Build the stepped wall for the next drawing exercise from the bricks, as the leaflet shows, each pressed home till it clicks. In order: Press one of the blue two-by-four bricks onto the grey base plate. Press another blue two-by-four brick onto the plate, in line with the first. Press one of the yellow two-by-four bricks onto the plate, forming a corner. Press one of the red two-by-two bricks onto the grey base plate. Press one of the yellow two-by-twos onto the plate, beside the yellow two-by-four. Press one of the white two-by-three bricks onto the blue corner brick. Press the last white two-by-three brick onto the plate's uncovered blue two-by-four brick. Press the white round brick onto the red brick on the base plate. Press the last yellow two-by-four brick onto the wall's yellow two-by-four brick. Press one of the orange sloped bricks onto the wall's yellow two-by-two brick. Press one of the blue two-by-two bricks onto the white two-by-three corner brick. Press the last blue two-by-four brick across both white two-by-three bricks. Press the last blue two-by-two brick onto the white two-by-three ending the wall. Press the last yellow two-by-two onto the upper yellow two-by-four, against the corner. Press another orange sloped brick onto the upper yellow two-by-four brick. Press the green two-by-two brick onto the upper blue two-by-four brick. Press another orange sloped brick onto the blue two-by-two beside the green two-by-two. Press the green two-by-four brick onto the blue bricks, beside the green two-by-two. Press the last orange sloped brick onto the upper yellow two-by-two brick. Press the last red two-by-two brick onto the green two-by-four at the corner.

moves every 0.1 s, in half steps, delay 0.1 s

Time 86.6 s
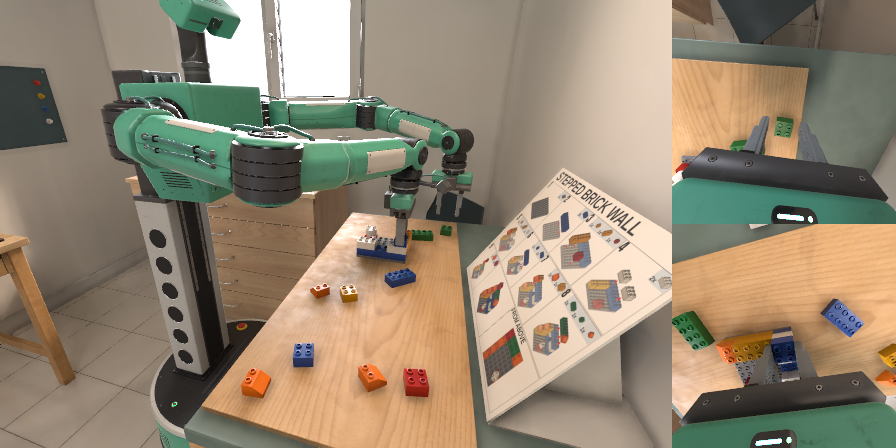C521 R541585433500600500466500406030e474522369 L586585482500600500591500459043e530513556

R497508499
R497502499
R497500499500500500500
hold
hold
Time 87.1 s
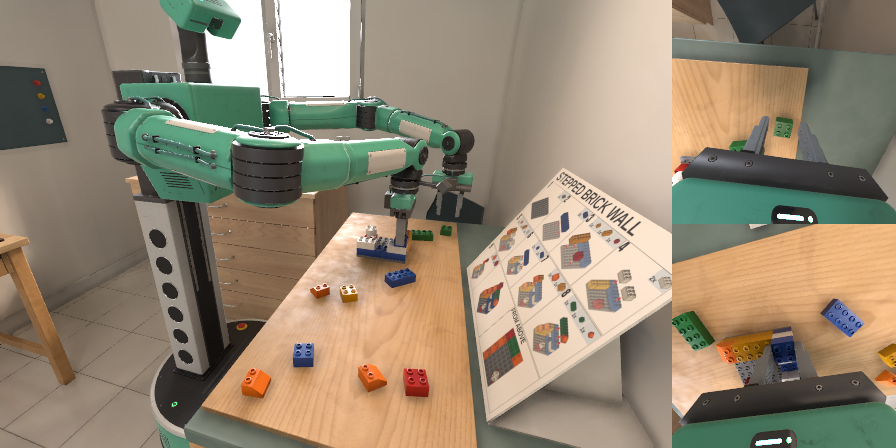C521 R541585433500600500466500406030e474522369 L586585482499600500591500459043e530513556

R497500499500500500510
R497500499500500500507
hold
hold
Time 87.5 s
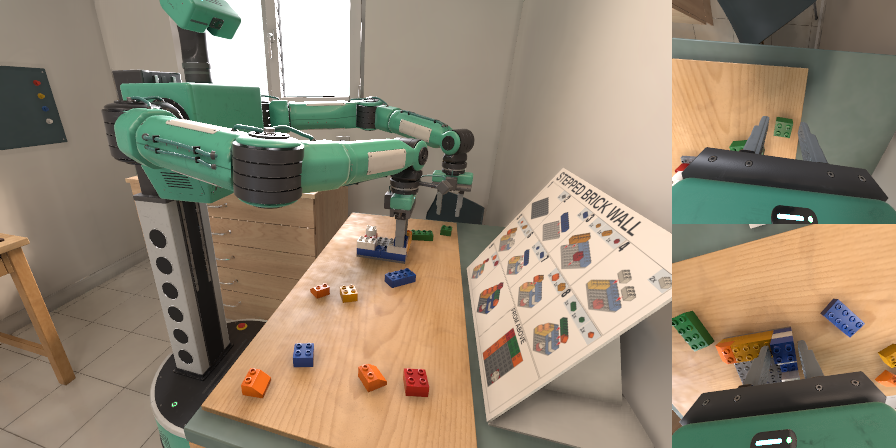C521 R541585433500600500466500406037e474523369 L586585482499600500591500459043e530513556

R498478501
R498444501
R495430487500490500506
R488446463500470500500
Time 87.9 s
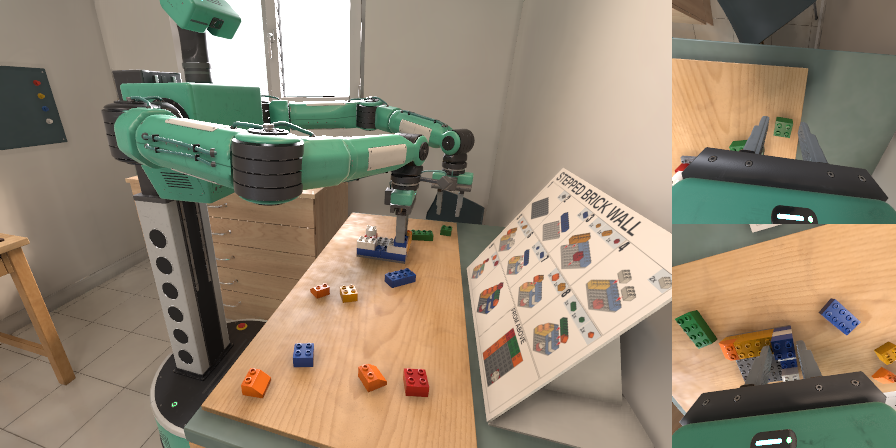C521 R541580433500600500466500406037e474520369 L586585482499600500591500459043e530513556

R485480437500452500500
R483512420500442500500
R483536416500440500500 L497498499
R483550420500440500500
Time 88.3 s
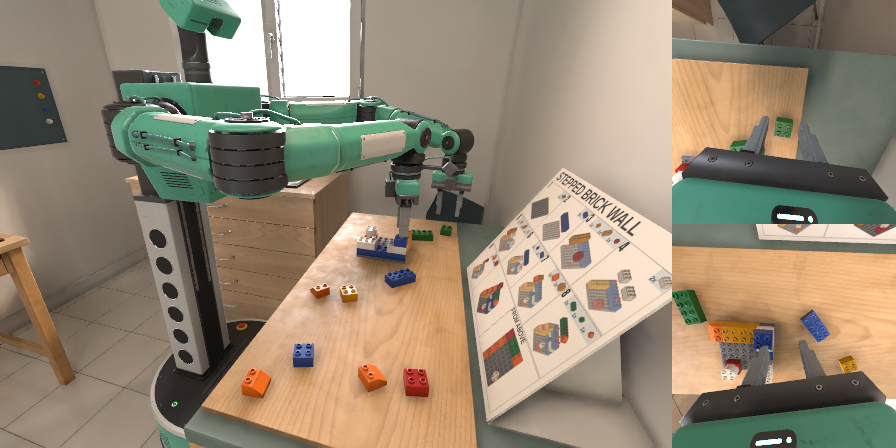C521 R538576420500600500501500400043e465519359 L586585482500600500591500459043e530513556

R485554437500444500500
R489552460498454501500
R494536481500472500500
R498516492500488500500
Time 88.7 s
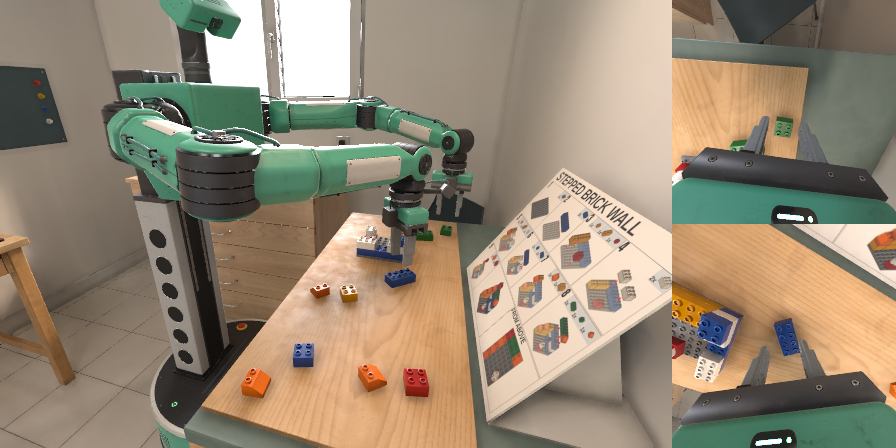C521 R536587408499600500536500407043e460523354 L586585482500600500591500459043e530513556

hold
hold
R497498504499500498500
hold
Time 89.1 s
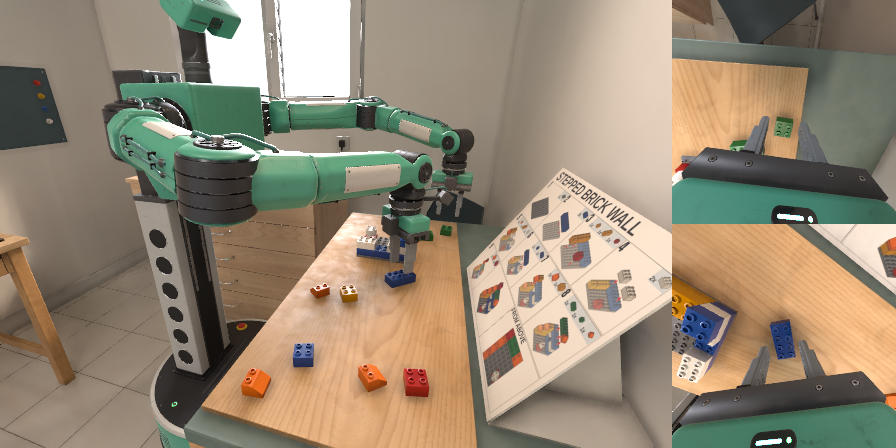C521 R536588407499600500539500408043e460523354 L586585482500600500591500459043e530513556

R498498501
R498502501
R498512501
R499524503
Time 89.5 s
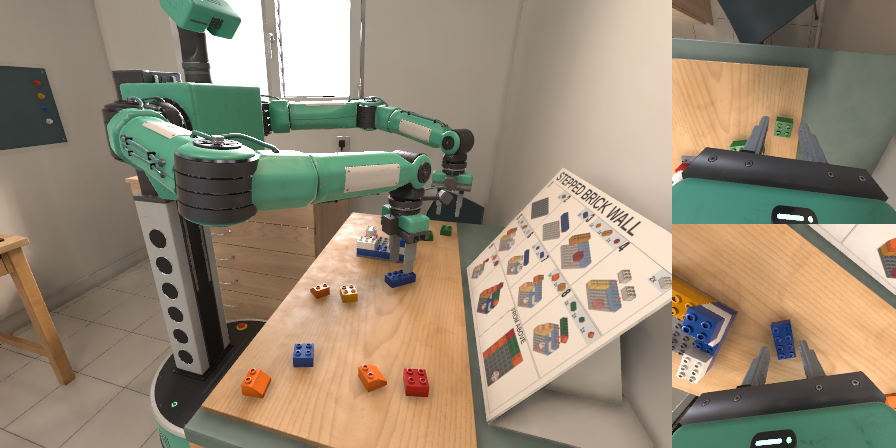C521 R536589408500600500539500408043e460524354 L586585482500600500591500459043e530513556

R500534500
R498532501500498500500
R498522501
R498510501500500500500
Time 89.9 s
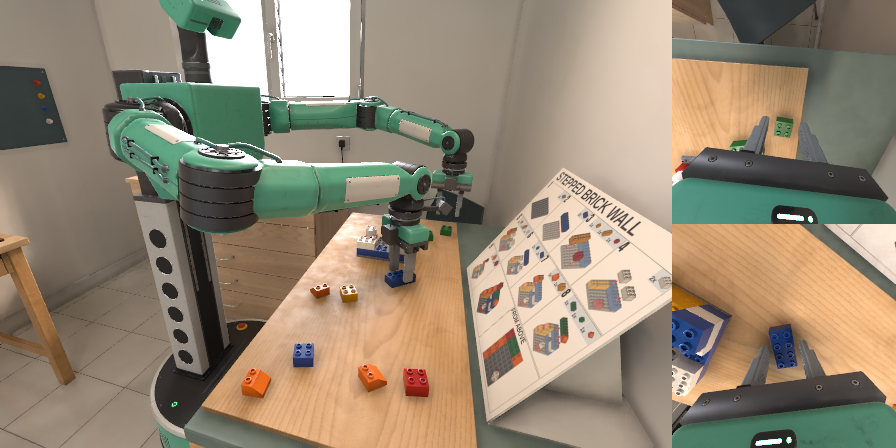C521 R536595408500600500540500408043e460527355 L586585482500600500591500459043e530513556

R498502501
hold
R498498501500500500460
R498498501500500500460e505494504
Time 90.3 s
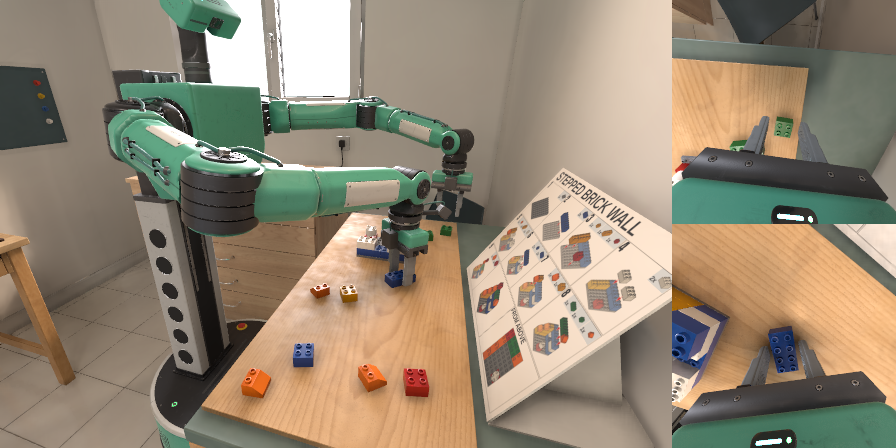C521 R536596408500600500539500408043e460527355 L586585482500600500591500459043e530513556

R498498501500500500460
R498496501500500500490
R497498499500500500490
R497498499500500500490
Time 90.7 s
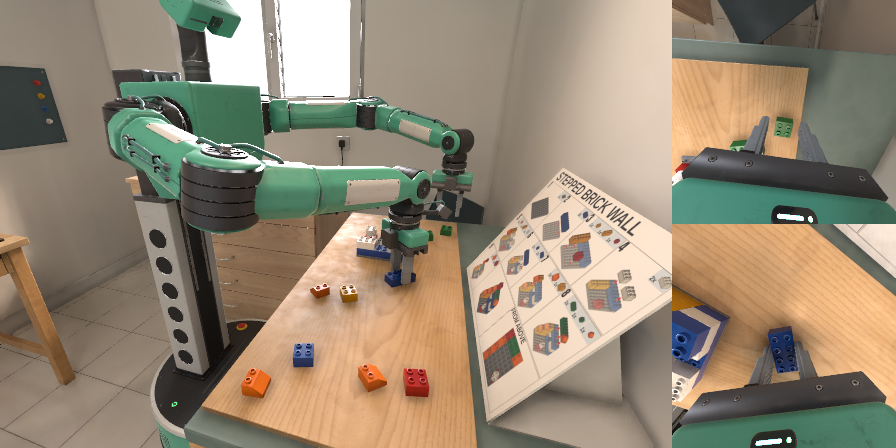C521 R536596408499600500539500408030e461526355 L586585482499600500591500459043e530513556

hold
R498498501
hold
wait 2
R498478501
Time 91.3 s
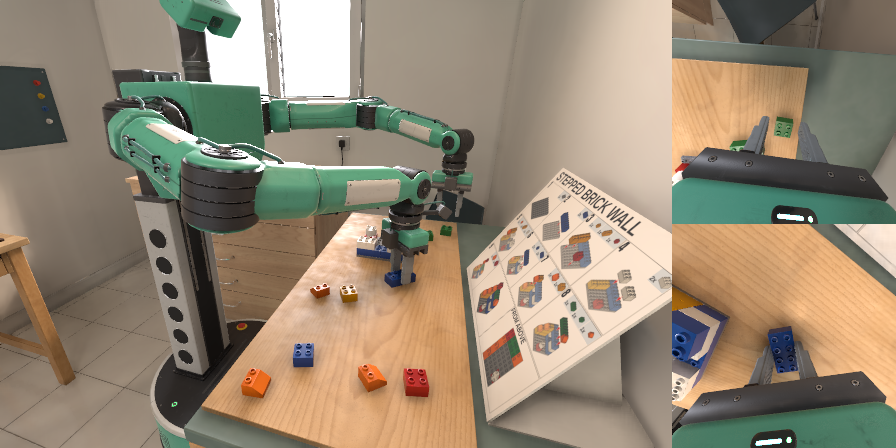C521 R536596408499600500539500408030e461526355 L586585482500600500591500459043e530513556

R497456504499504498500
R494432515499520498500
R489420534500540500500
R483418560501554502500
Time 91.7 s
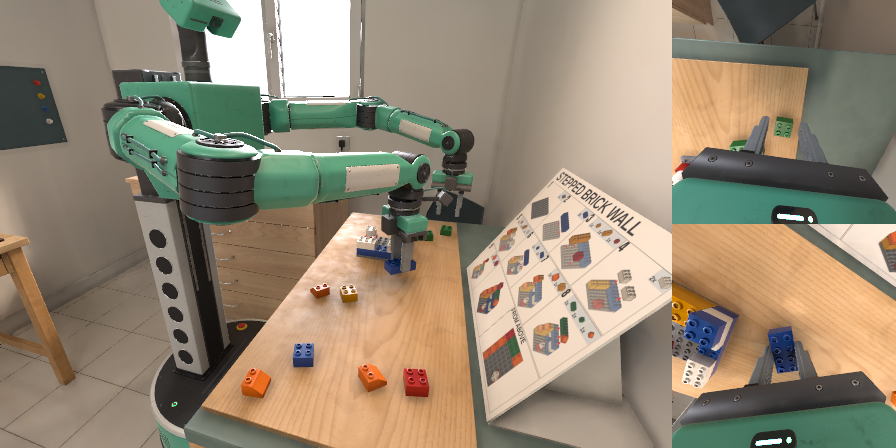C521 R535584411500600500526500403030e461521355 L586585482500600500591500459043e530513556

R478432583501558502500
R476452600500560500500
R476474605500560500500
R479502585500550500500
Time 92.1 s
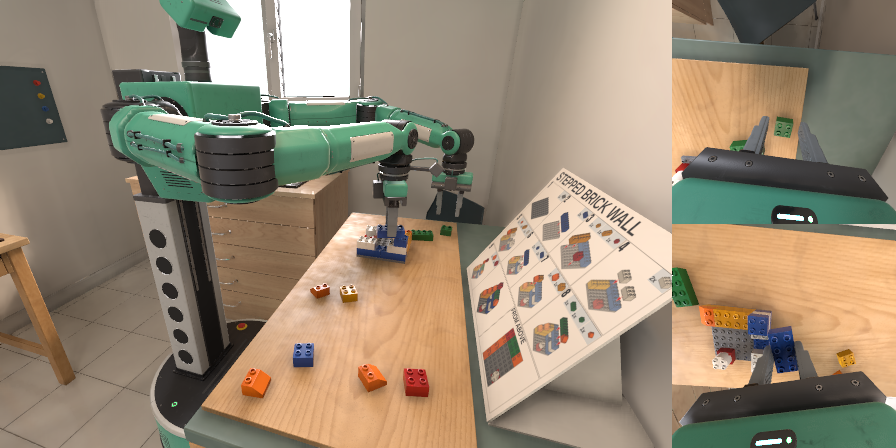C521 R531574430500600500483500401030e468517362 L586585482500600500591500459043e530513556

R485524554500538500500
R491526525500522500500
R495514507
R497504499
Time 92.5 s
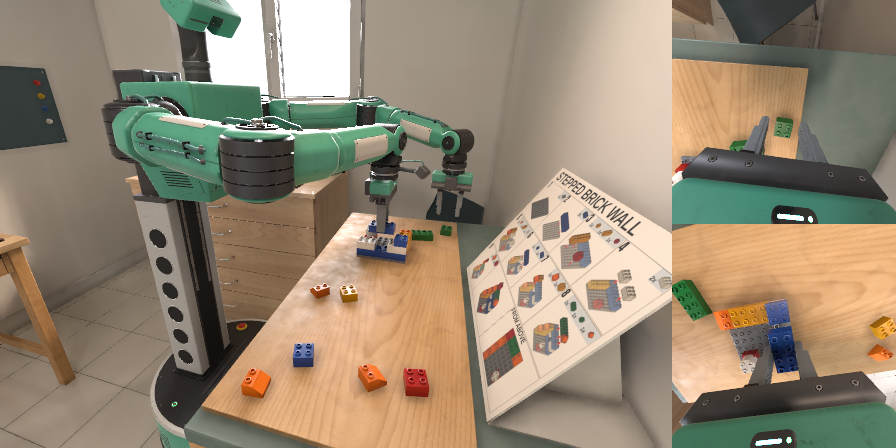C521 R529578437500600499466499406030e471520365 L586585482499600500591500459043e530513556

hold
hold
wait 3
R498502501
R498508501
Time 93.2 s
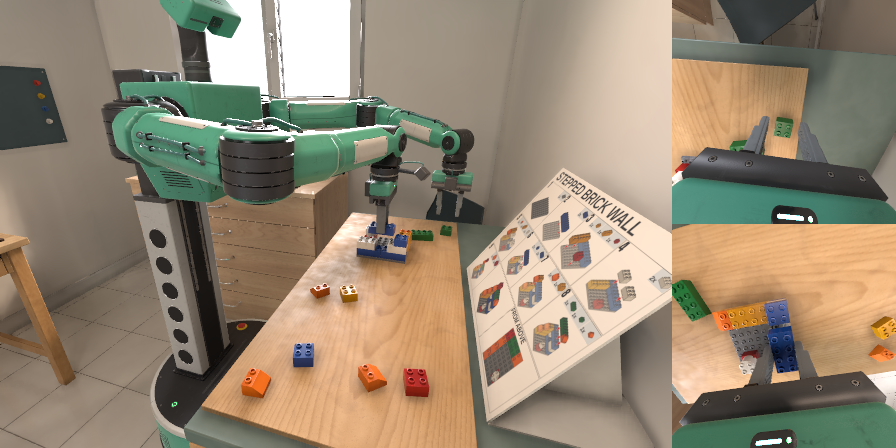C521 R529579437500600500466499406030e471520365 L586585482500600500591500459043e530513556

R498516501
R498520501502500499500
R500518500
R501512497
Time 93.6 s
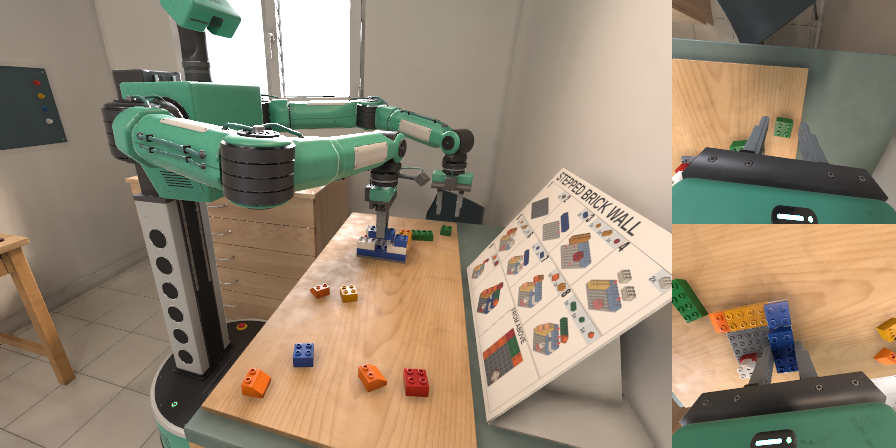C521 R529582437500600500466500406030e471522365 L586585482500600500591500459043e530513556

R499508498
R498506501
R498504501
R498506501
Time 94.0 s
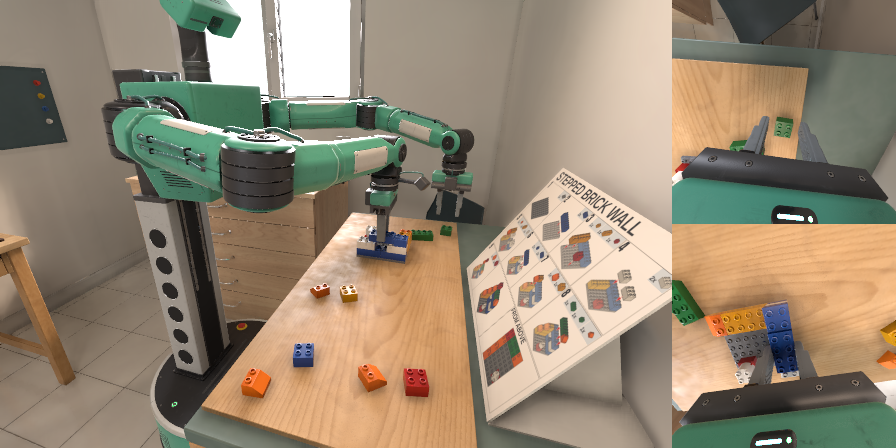C521 R530584437500600500466500406030e471523365 L586585482500600500591500459043e530513556

R498510501
R498516501
R498518501
R498516501
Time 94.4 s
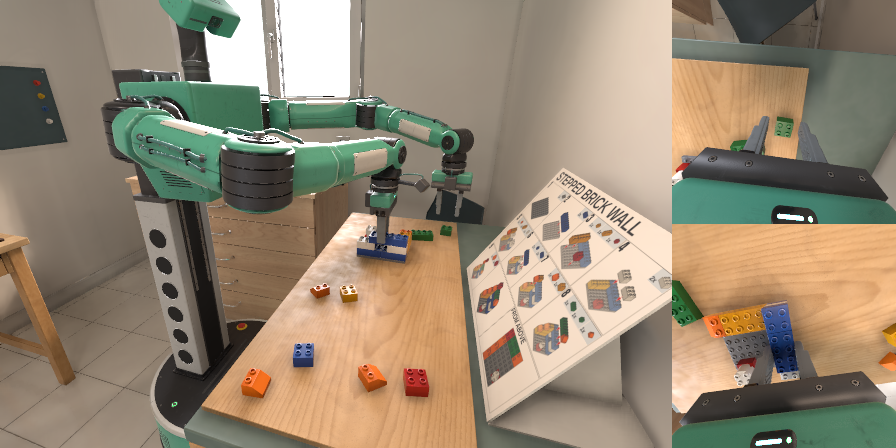C521 R530585437500600500466500406030e471524366 L586585482500600500591500459043e530513556

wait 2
R497508499
R497502499
hold
R498500501
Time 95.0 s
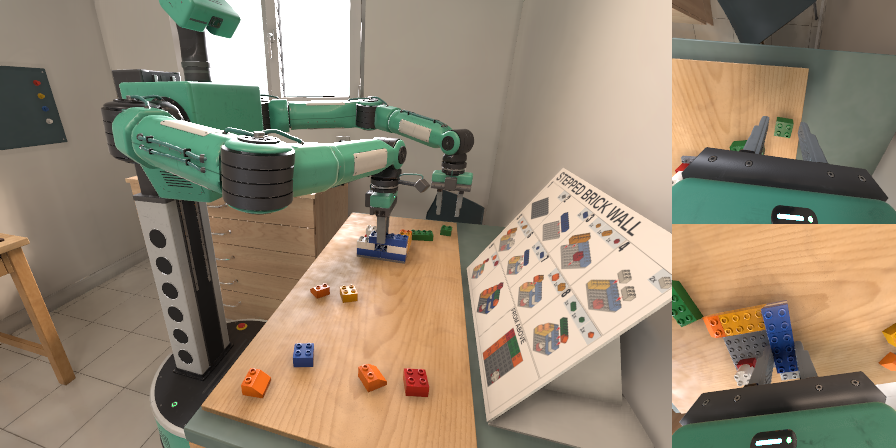C521 R530585437500600500466500406030e471524365 L586585482499600500591500459043e530513556

Re505494504
hold
hold
R496500500501500502510
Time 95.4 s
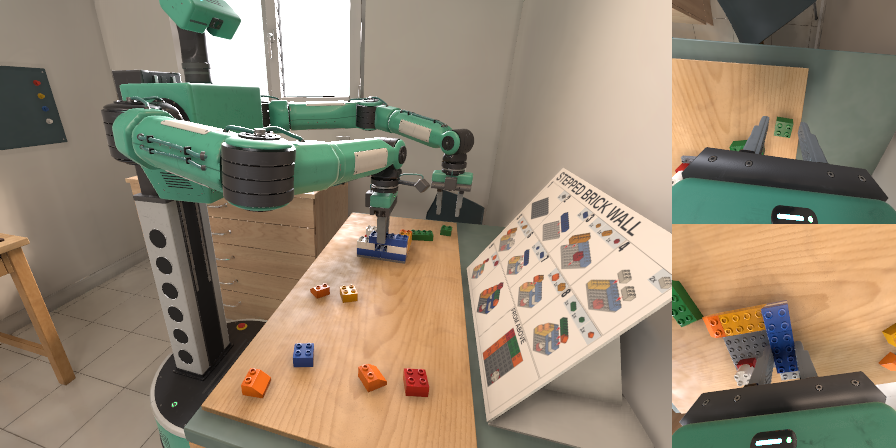C521 R530585437500600500466500406030e471522365 L586585482500600500591500459043e530513556

R496500500501500502507
hold
hold
R498492501
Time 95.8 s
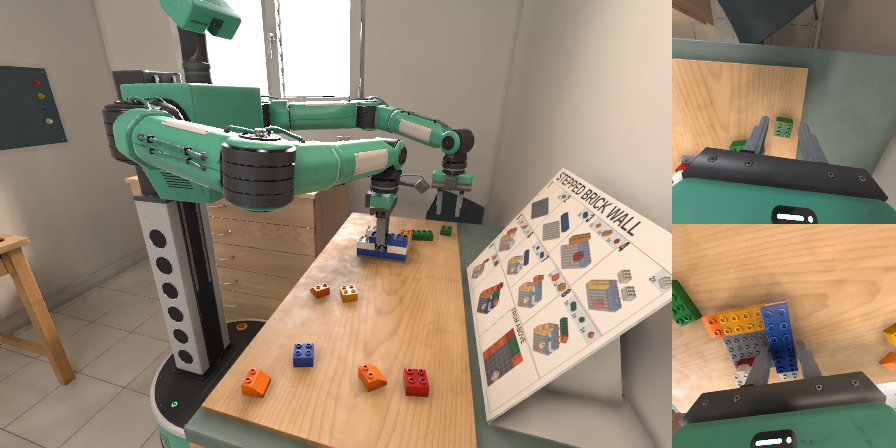C521 R529585437499600500466500406037e471523365 L586585482500600500591500459043e530513556

R497460499
R496430493499498498506
R481434467499496498500
R465462437500492500500
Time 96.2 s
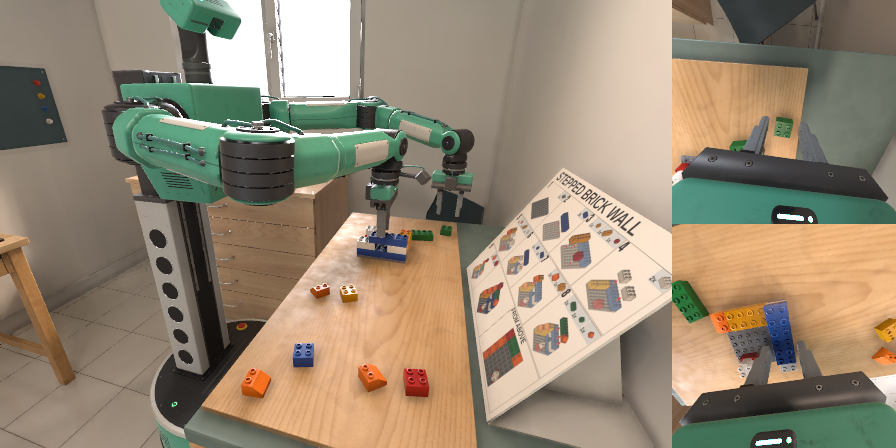C521 R529576436500600500467500406043e469517363 L586585482499600500591500459043e530513556

R453486412500490500500
R449498400500488500500
R447504397500488500500
R446506400498488501500
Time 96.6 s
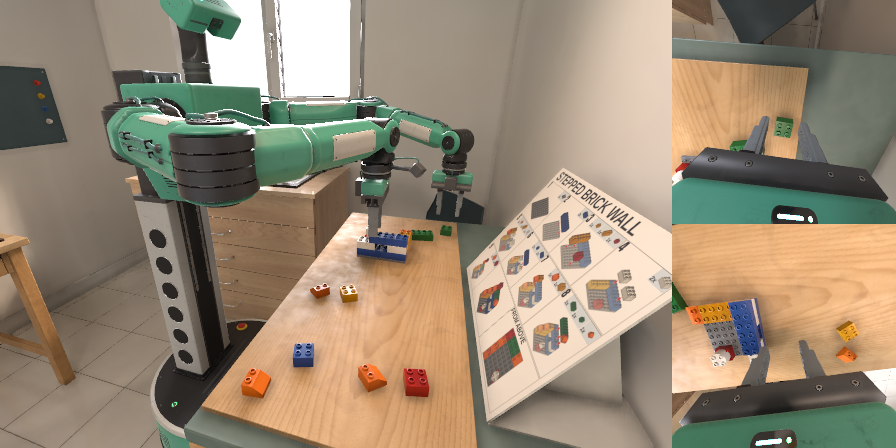C521 R520574418500600500474500403043e454517348 L586585482500600500591500459043e530513556

R446508400498488501500
R447510401500488500500e412500449
R448512399500490500500e410496454
R449512400500490500500
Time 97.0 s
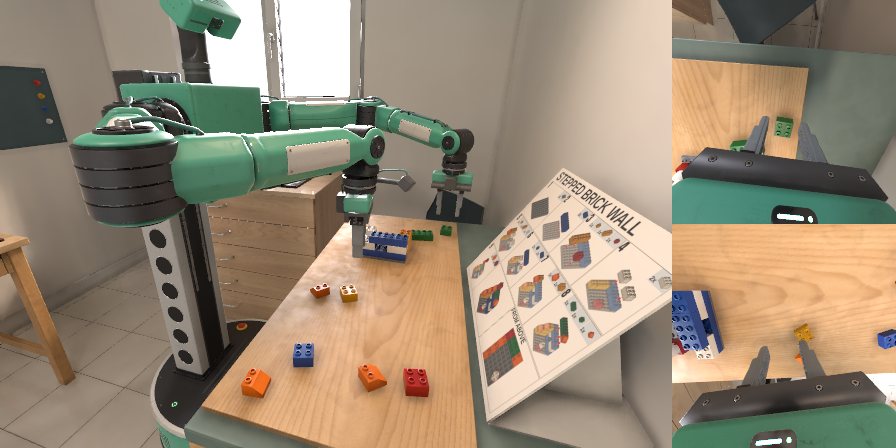C521 R509576397500600500482500402043e434517336 L586585482499600500591500459043e530513556

R446516400498488501500
R446516400498488501500
R449518400498488501500
R449520400500488500500
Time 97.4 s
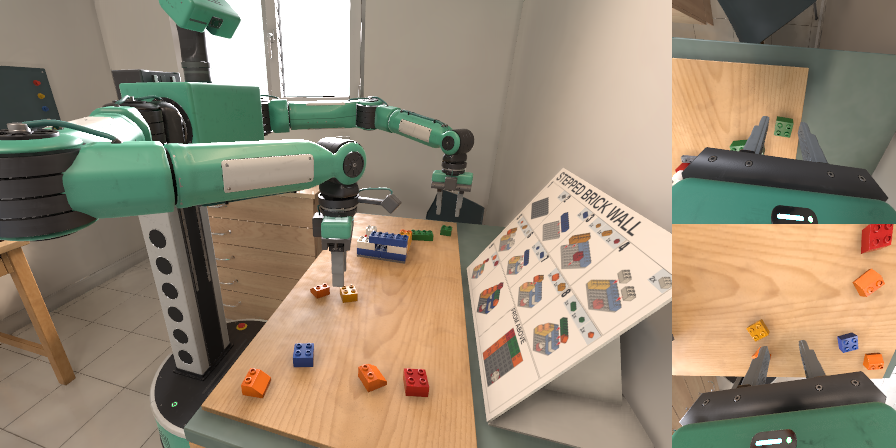C521 R498579375500600500491500400043e414518330 L586585482500600500591500459043e530513556

R448524403500488500500
R451526408500490500500
R461528426498492501500
R472526447498492501500
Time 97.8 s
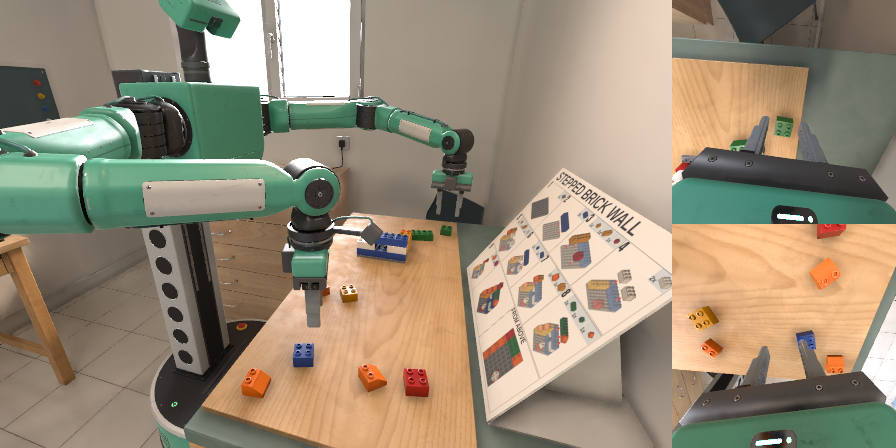C521 R488585355500600501499501400043e398519328 L586585482500600500591500459043e530513556

R485516474
hold
R499498503
hold
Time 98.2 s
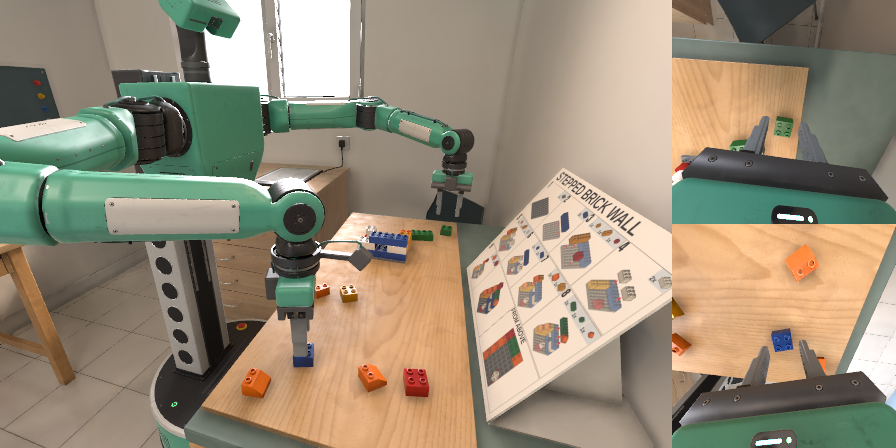C521 R485588350500600500502500400043e396519328 L586585482500600500591500459043e530513556

hold
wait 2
R498496505
hold
R500498504
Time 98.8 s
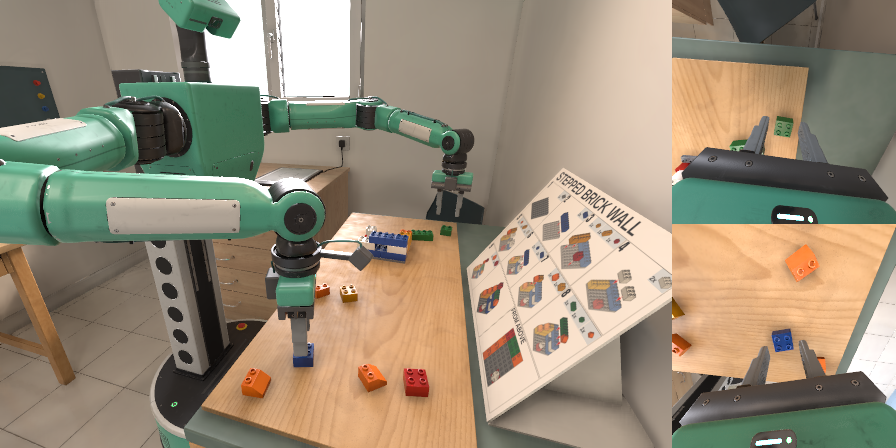C521 R485588350500600500502500400043e396519328 L586585482500600500591500459043e530513556

hold
R499498503
R499502503
R499512503e509496500
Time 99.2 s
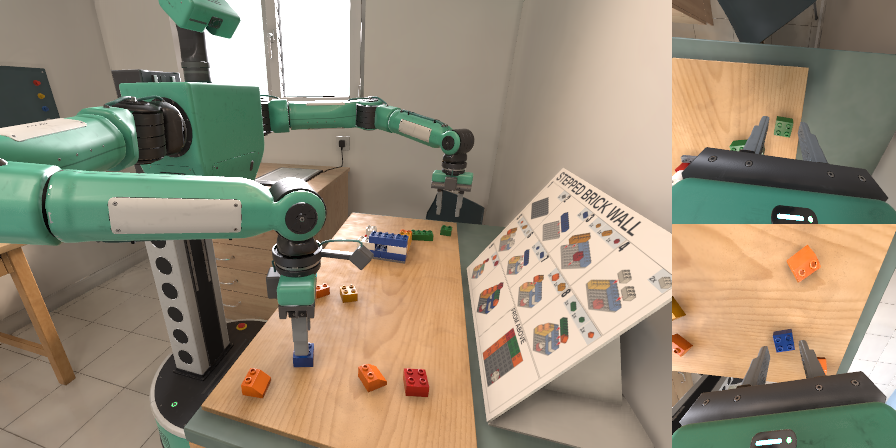C521 R486588350500600500501500400043e396520328 L586585482500600500591500459043e530513556

R500524504
R500530504
R499530503
R498522501
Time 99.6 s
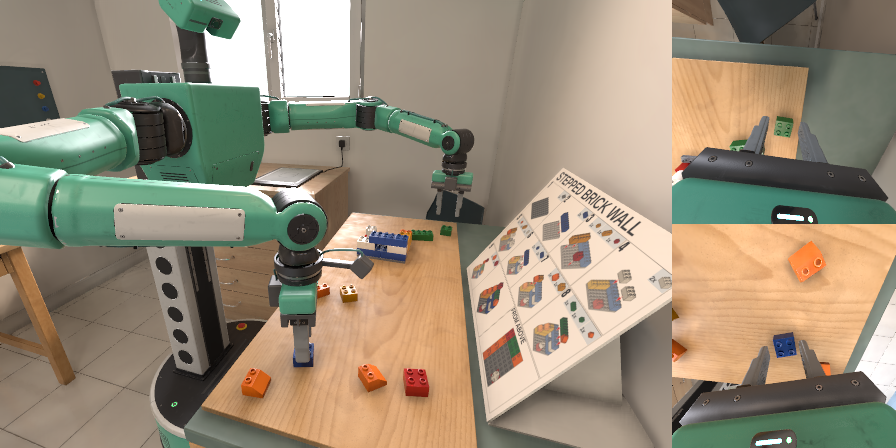C521 R486594351499600500501500400043e398520328 L586585482500600500591500459043e530513556

R498510501
hold
hold
R499498503500500500460
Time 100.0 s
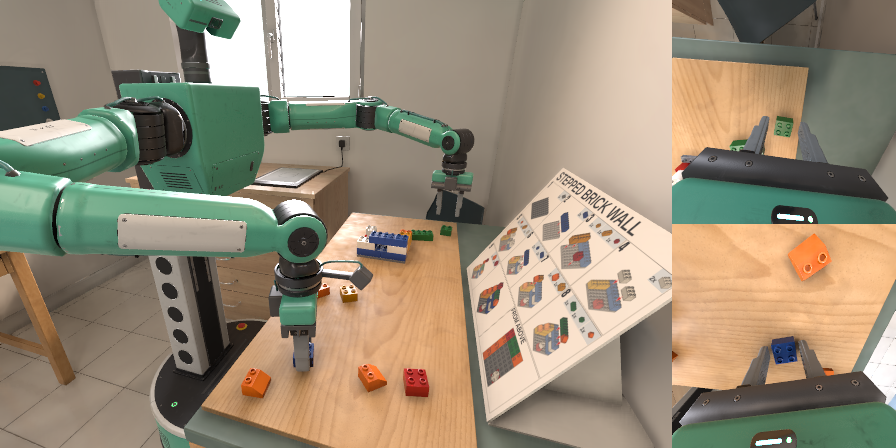C521 R486596351500600500501500400043e398521328 L586585482500600500591500459043e530513556

R499498503500500500460
R499498503500500500469
hold
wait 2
R506482522500502500500
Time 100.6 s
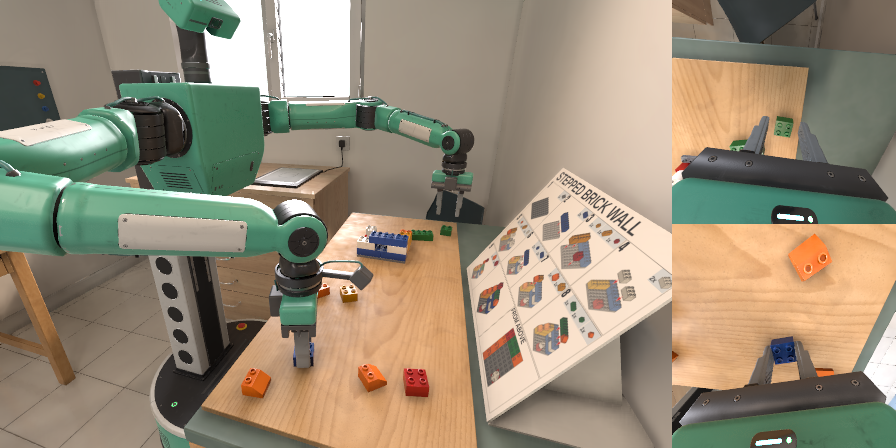C521 R486596351499600500501500400030e398521328 L586585482500600500591500459043e530513556

R514464545500506500500
R524456571500508500500
R528458587500510500500
R530464595500510500500
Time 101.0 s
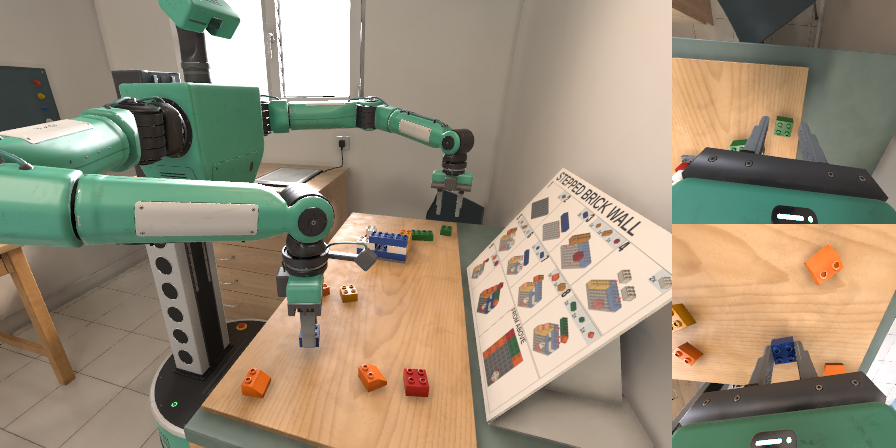C521 R490590361500600500497500400030e405520328 L586585482500600500591500459043e530513556

R531466597500510500500
R532468599500510500500e580496517
R532468599500510500500e585490521
R532470602500510500500
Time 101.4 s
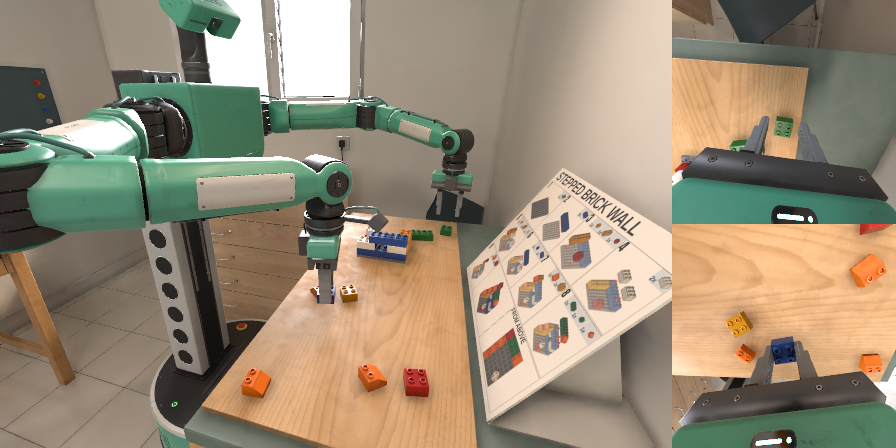C521 R496584378499600500490500400030e416520330 L586585482500600500591500459043e530513556

R531474600500510500500
R532476599502512499500
R532478599502512499500
R532478599500510500500
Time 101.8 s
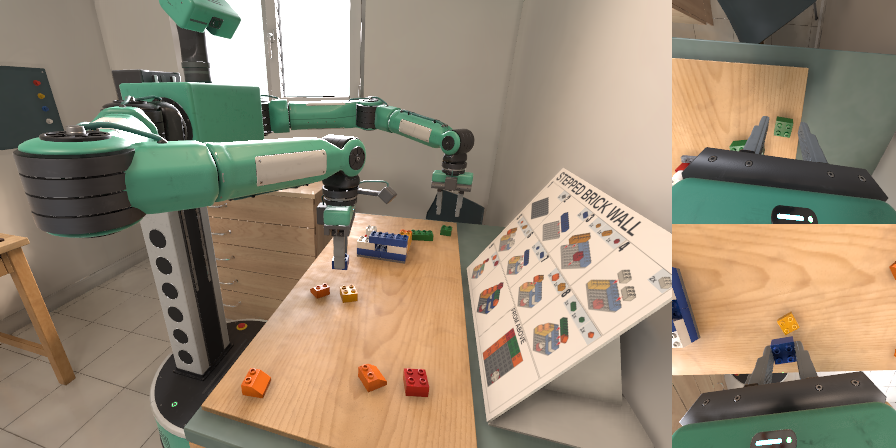C521 R504578401500600500481500402030e438519339 L586585482500600500591500459043e530513556

R533480601500510500500e593490556
R533482601500510500500
R533486601502510499500
R532492599502510499500
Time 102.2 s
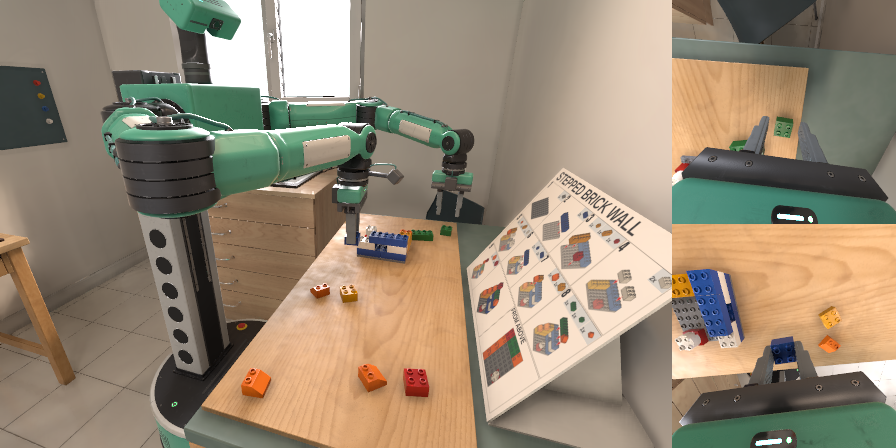C521 R510575419499600500475500403030e452517347 L586585482500600500591500459043e530513556

R530500595502510499500
R525510578499510498500
R516520553
R507520526502504499500
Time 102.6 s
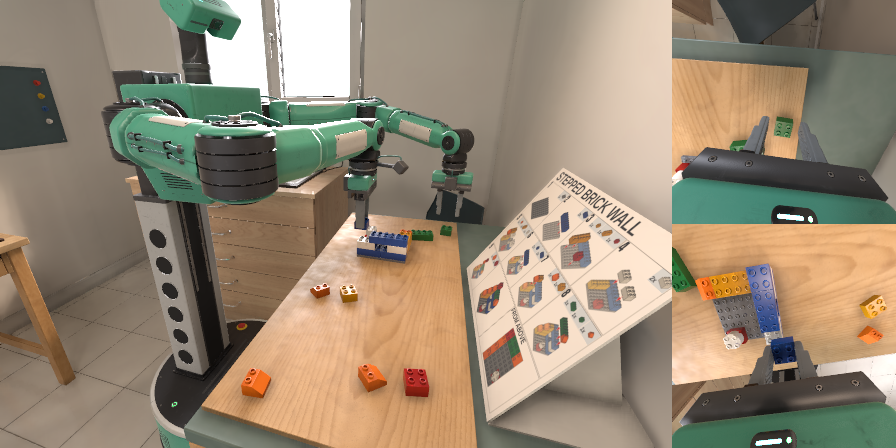C521 R517576440500600500467499405030e469519362 L586585482500600500591500459043e530513556

R499512507
R497504499
hold
hold
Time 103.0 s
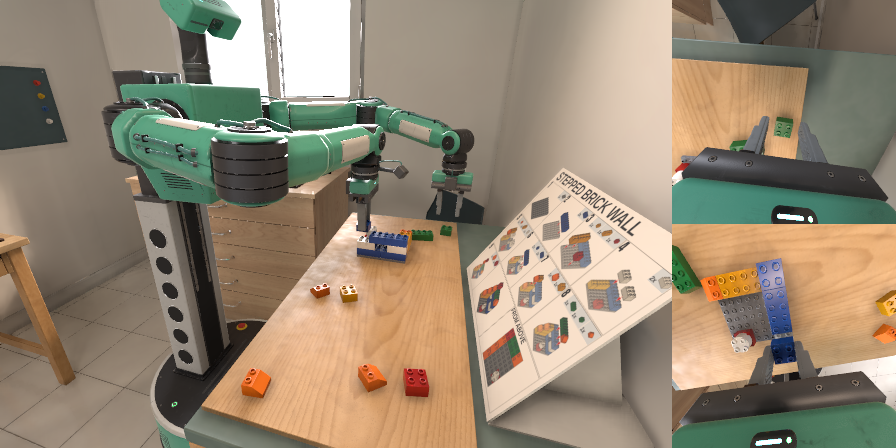C521 R518578442500600501466501406030e469520363 L586585482500600500591500459043e530513556

hold
hold
hold
R498498497
hold
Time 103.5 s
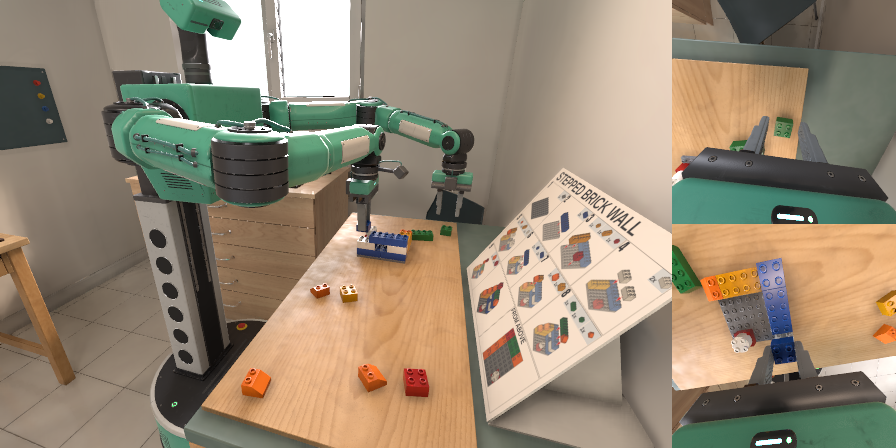C521 R518578442500600501466501406030e469520363 L586585482500600500591500459043e530513556

hold
hold
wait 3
R498502501498500501500
R498508501
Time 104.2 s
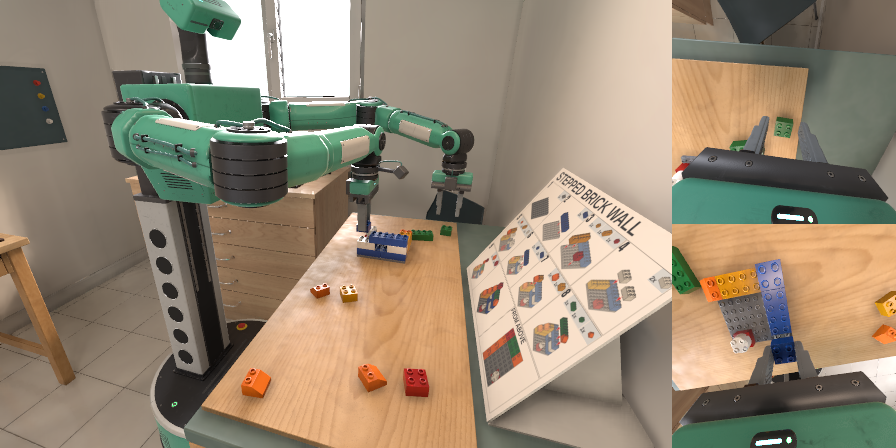C521 R518578442500600500466500406030e469520363 L586585482500600500591500459043e530513556

R498516501
R498520501
R500518500
R500514500
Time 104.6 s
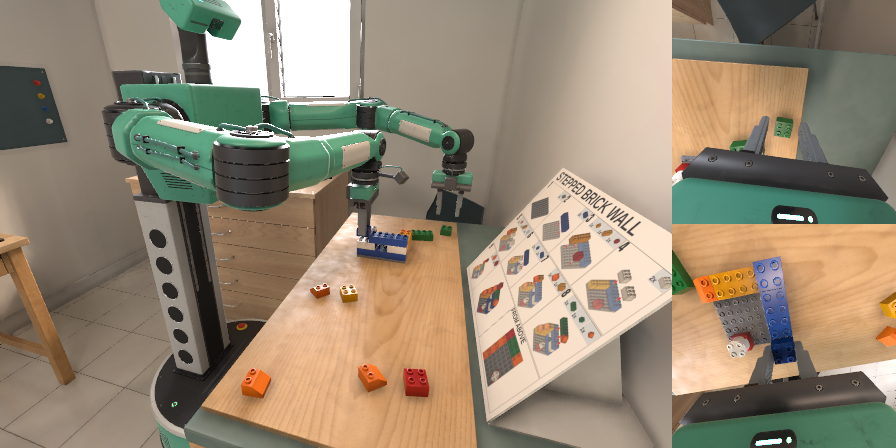C521 R518582442499600500466500406030e469522363 L586585482500600500591500459043e530513556

R500508500
R498504501
R497504499
R497506499
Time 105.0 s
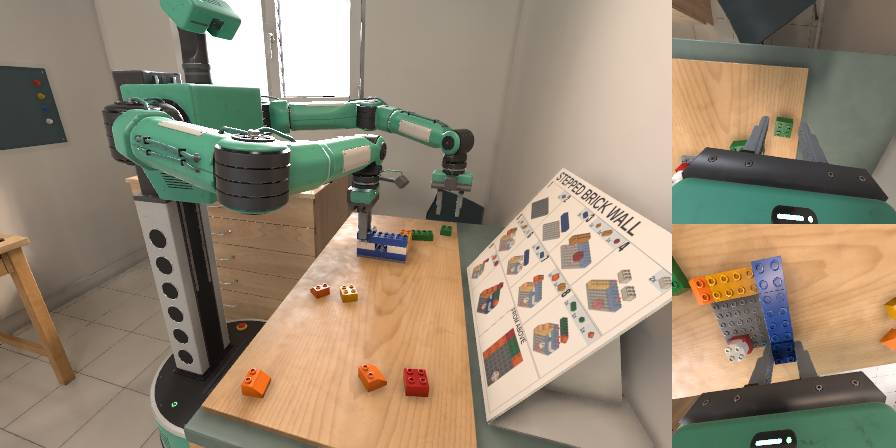C521 R518584442499600500466500406030e469523363 L586585482500600500591500459043e530513556

R497510499
R498516501
R498518501
R498516501
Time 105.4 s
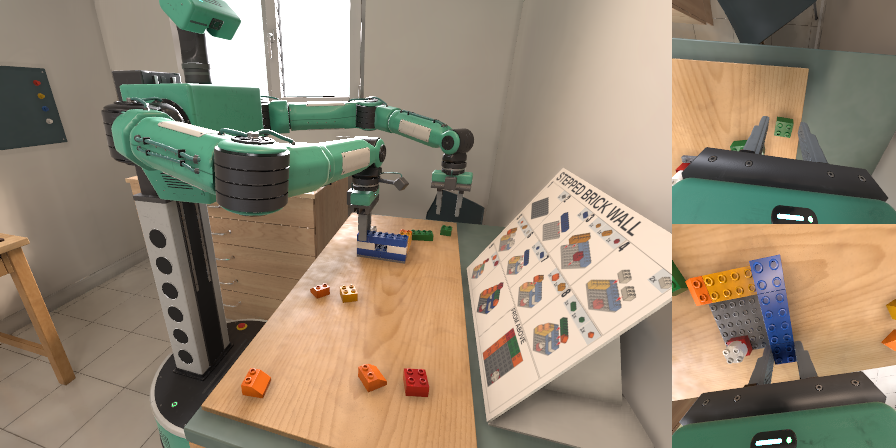C521 R518585442500600500466500406030e469524363 L586585482500600500591500459043e530513556

hold
hold
R497508499
R497502499
R498500501
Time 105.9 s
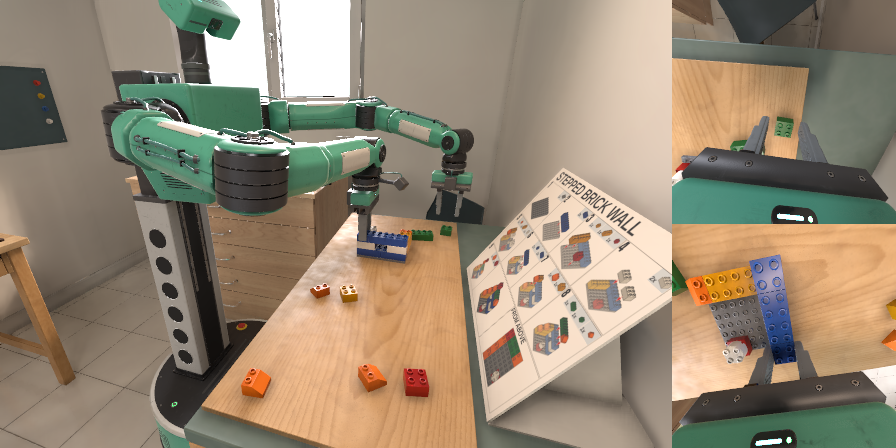C521 R518585441500600500466500406030e469524363 L586585482500600500591500459043e530513556

hold
hold
hold
R496500500500500500510
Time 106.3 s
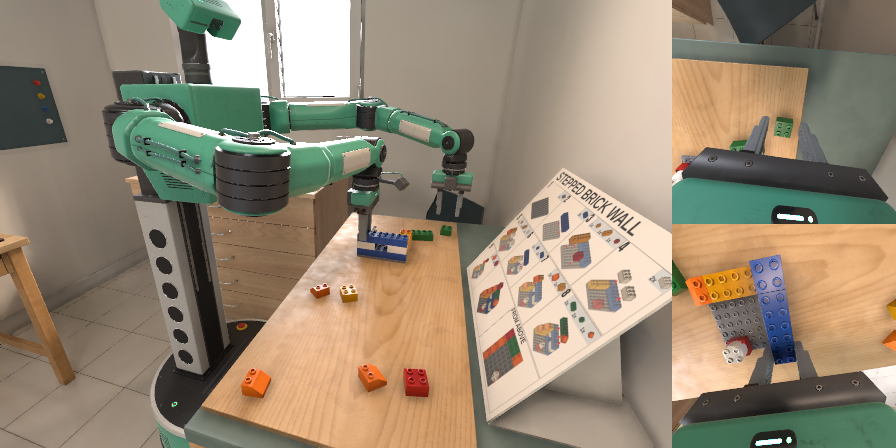C521 R519585442499600500466500406030e469524363 L586585482500600500591500459043e530513556

R496500500500500500507
hold
hold
R498492501
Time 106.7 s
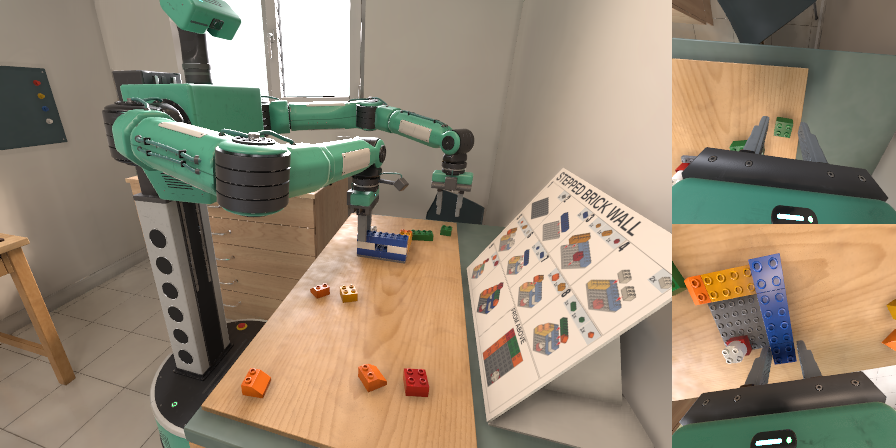C521 R518585442499600500466500406037e469524363 L586585482500600500591500459043e530513556

R498462501
R497432495500498500506
R491436471500492500500
R482464444500482500500
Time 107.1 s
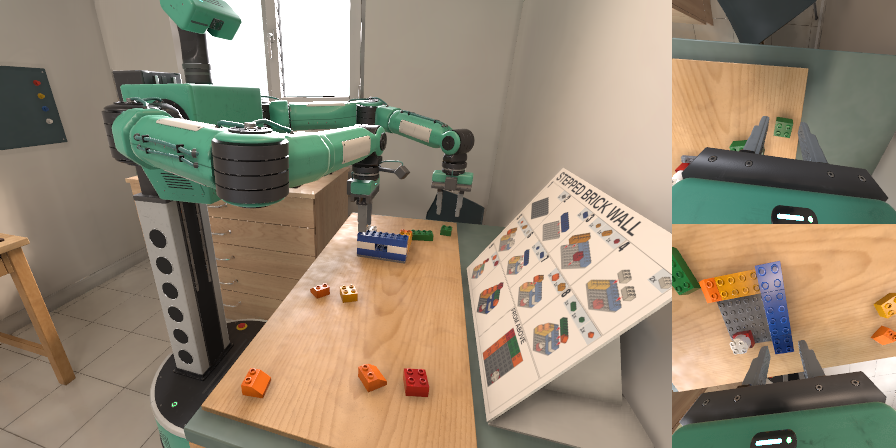C521 R518575440499600500469500405043e468519361 L586585482499600500591500459043e530513556

R477490419500476500500e445488443
R474504409500474500500
R475514406500474500500
R473520407500472500500
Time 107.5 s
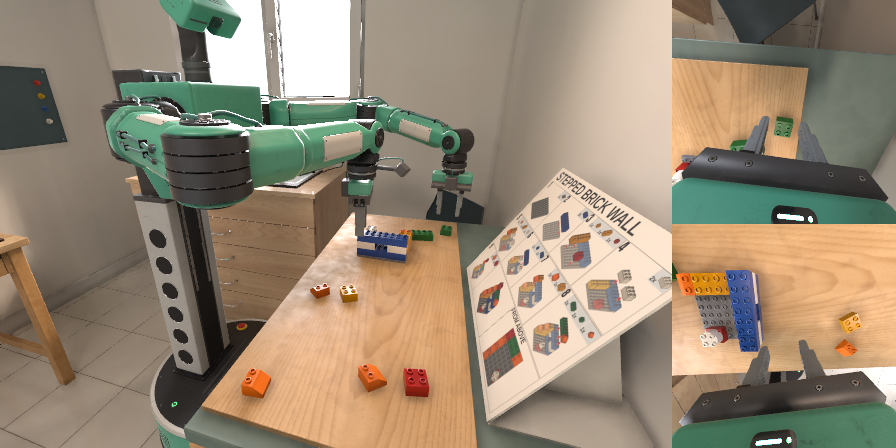C521 R513575422500600500486500401043e455518349 L586585482499600500591500459043e530513556

R474522409500472500500
R475526411500474500500
R476532412500474500500
R475536415498474501500
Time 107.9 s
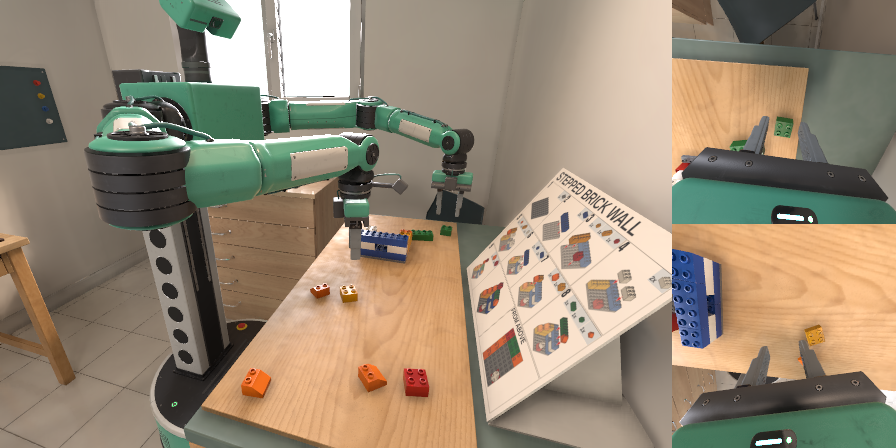C521 R508581403499600501506501400043e440520340 L586585482500600500591500459043e530513556

R482536435497478499500
R488534458499484498500
R495520482500490500500
R497506495
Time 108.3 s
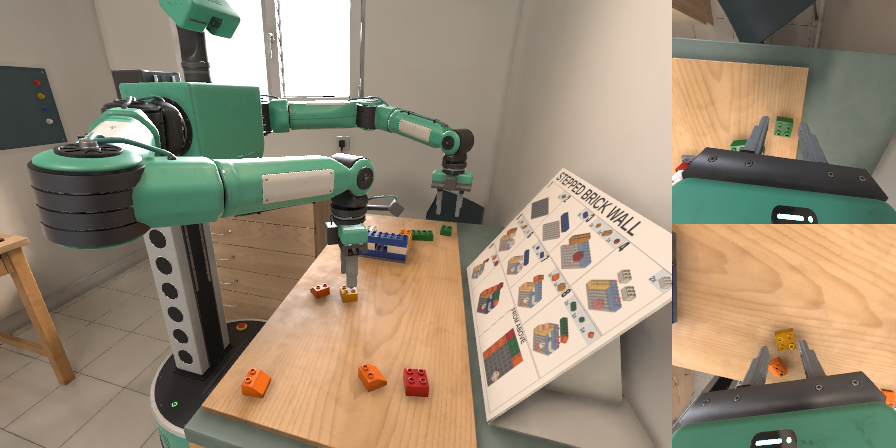C521 R506588392500600500519500402043e432522336 L586585482500600500591500459043e530513556

hold
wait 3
R499498503
hold
R499498503
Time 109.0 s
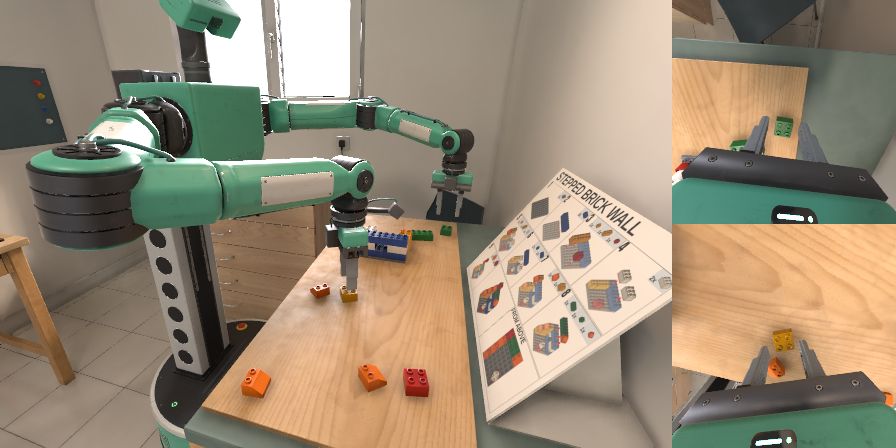C521 R506588393499600500519500402043e433522336 L586585482500600500591500459043e530513556

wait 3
R498508501
R499520503
R499530503e506508503
R498534501
